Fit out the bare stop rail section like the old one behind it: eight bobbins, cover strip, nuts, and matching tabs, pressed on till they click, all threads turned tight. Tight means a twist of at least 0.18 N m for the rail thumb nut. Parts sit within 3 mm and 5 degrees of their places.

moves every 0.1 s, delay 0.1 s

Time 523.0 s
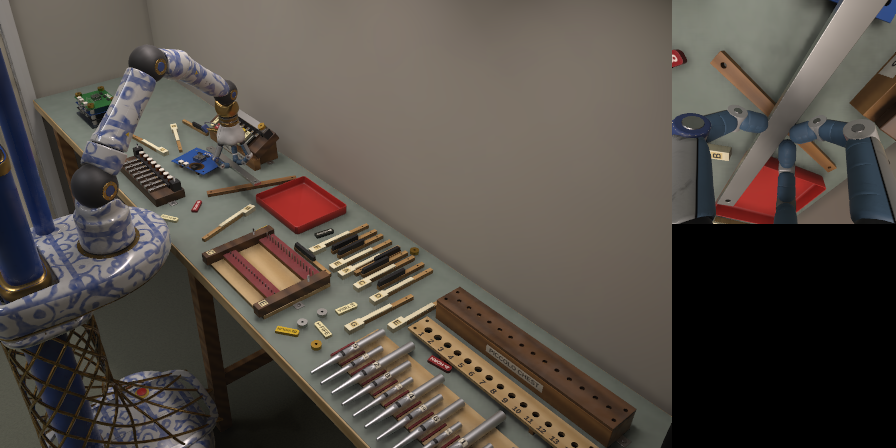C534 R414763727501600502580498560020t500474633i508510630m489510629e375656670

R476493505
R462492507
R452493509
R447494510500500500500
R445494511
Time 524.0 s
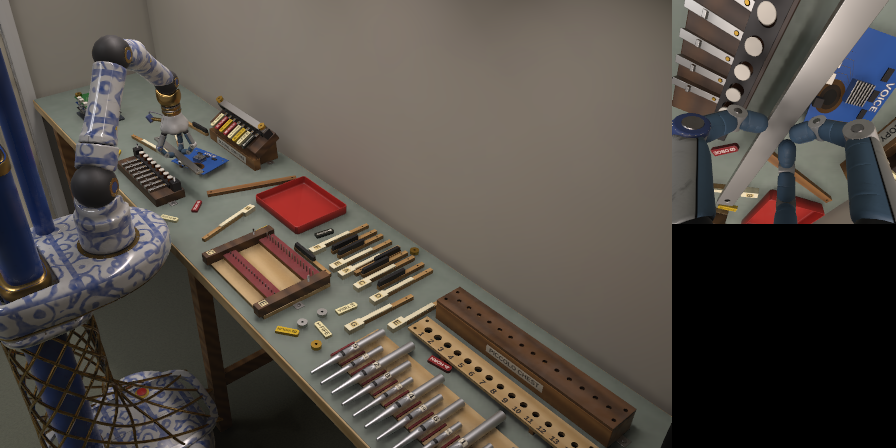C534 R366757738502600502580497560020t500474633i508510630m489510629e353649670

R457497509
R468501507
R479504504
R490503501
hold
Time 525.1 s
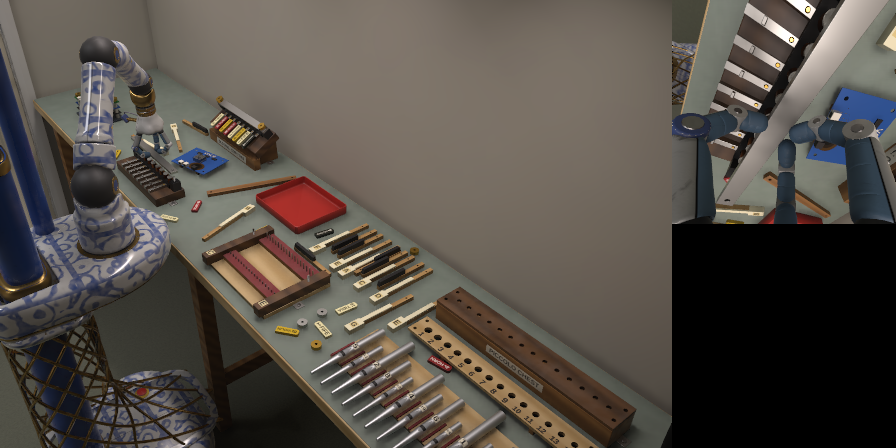C534 R348760742502600504579496561020t500474633i508510631m489510630e344651673

R500504500501500500500
hold
hold
hold
hold
R500501499501501500500
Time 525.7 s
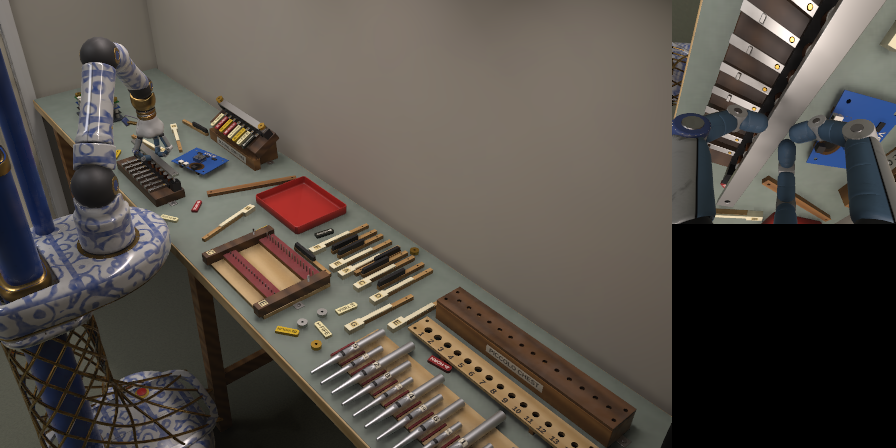C534 R348762742502600505579495561020t500474633i508510631m489510630e344651674

R500503499
R500504499
R501504499
R501504500
R500505500i499490496m500494498
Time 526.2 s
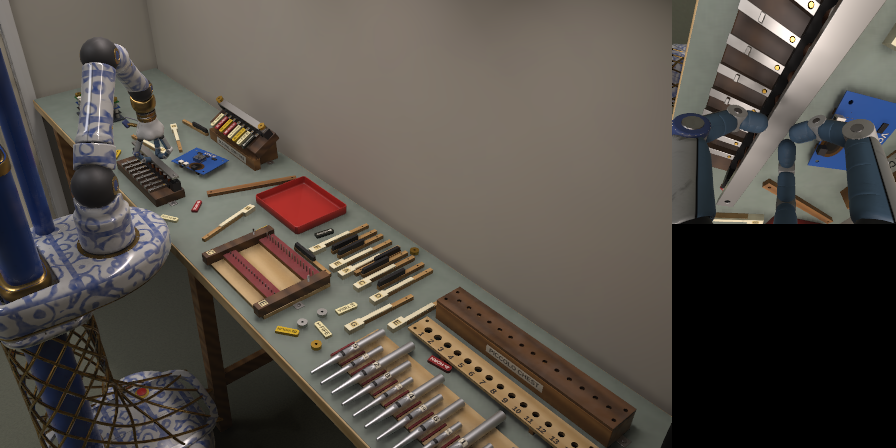C534 R349764742503600506580494560020t500474633i508510631m489510630e344652674

R500505500
R500504499
R500504499
R500503500
hold
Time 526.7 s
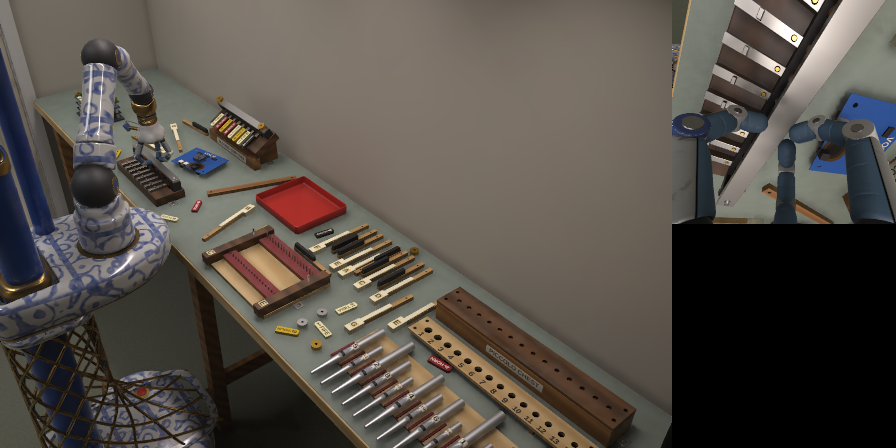C534 R349767742503600506580494560020t500474633i508510631m489510630e344653675

R500500500
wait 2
Rt500506497i499496498m500497499
Rt500501500i499500500m501500500
Rt500499500i501500500m499500500
Rt500498500i502501500m498501500
Rt500497499i503501500m497501500
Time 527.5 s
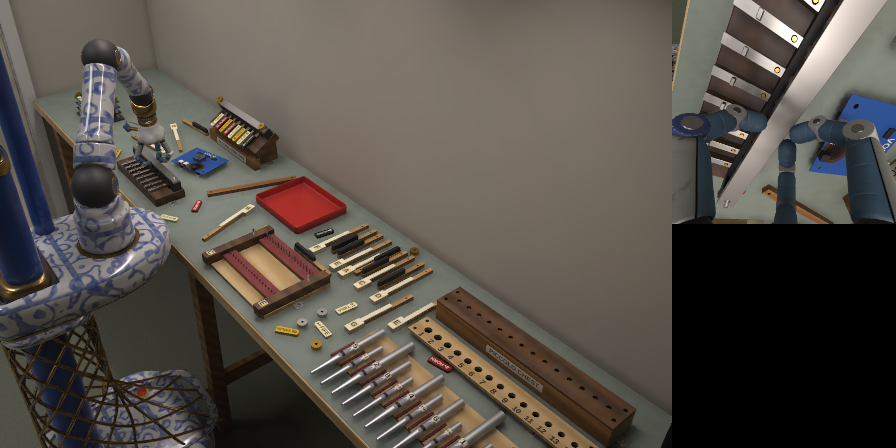C534 R349767742503600506580494560021t500473633i508510631m489510630e344653676

Rt500497499i503501500m497502500
Rt500494500i513505501m490504502
Rt500495502i515506502m488505503
Rt500498500i514504501m489504502
Rt500501499i508502501m493502501
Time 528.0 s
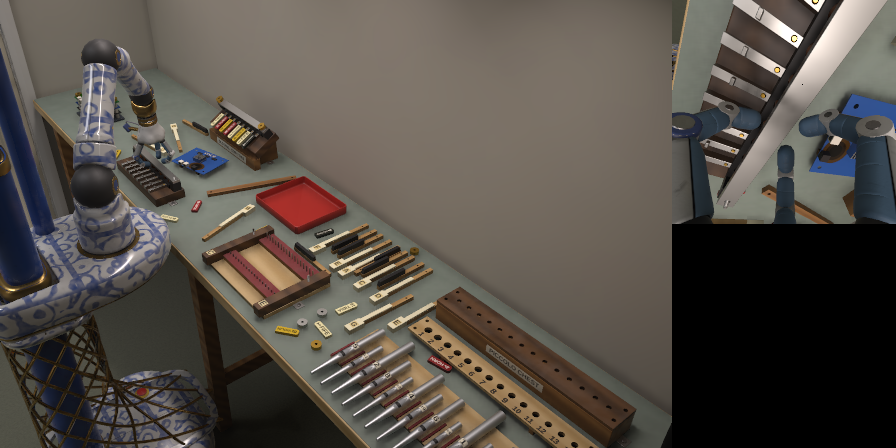C534 R349767742503600506580494560041t500467634i521515632m478514632e344653676

Rt500502499m496501501
hold
Ri501500500
hold
R500495500
R500485500
